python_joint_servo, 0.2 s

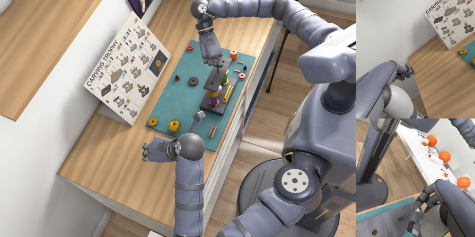R joints 64 45 -56 87 117 -103 -84, 463 -204 1051, -8 10 -99, -63 76 13, 0, tips 18 36 107, 19 54 108, 6 45 63, -10 42 56, -22 42 51. L joints 73 63 -49 133 68 -98 60, 448 239 1162, 0 0 -100, -100 0 0, 96, tips 15 12 123, 21 -106 124, 4 -106 125, -13 -107 122, -28 -104 102. Torso joints 762. Base. Camera 151 502 2114, 30 -36 -88, -90 -41 -13
right.servo_j([1.118, 0.787, -0.974, 1.515, 2.034, -1.805, -1.474])
right.gripper.move(0.000)
right.move_thumb(0.018, 0.036, 0.107)
right.move_index(0.019, 0.054, 0.108)
right.move_middle(0.006, 0.045, 0.063)
right.move_ring(-0.010, 0.042, 0.056)
right.move_little(-0.022, 0.042, 0.051)
left.servo_j([1.270, 1.102, -0.847, 2.329, 1.185, -1.711, 1.051])
left.gripper.move(0.096)
left.move_thumb(0.015, 0.012, 0.123)
left.move_index(0.021, -0.106, 0.124)
left.move_middle(0.004, -0.106, 0.125)
left.move_ring(-0.013, -0.107, 0.122)
left.move_little(-0.028, -0.104, 0.102)
torso.move(0.762)
base.move(0.000, 0.000, 0.000)

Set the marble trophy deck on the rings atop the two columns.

right.servo_j([1.115, 0.784, -0.979, 1.515, 2.023, -1.812, -1.489])
right.move_thumb(0.020, 0.048, 0.100)
right.move_index(0.021, 0.043, 0.101)
right.move_middle(0.006, 0.044, 0.063)
right.move_ring(-0.011, 0.042, 0.056)
right.move_little(-0.021, 0.041, 0.052)
left.servo_j([1.270, 1.103, -0.847, 2.330, 1.185, -1.711, 1.052])
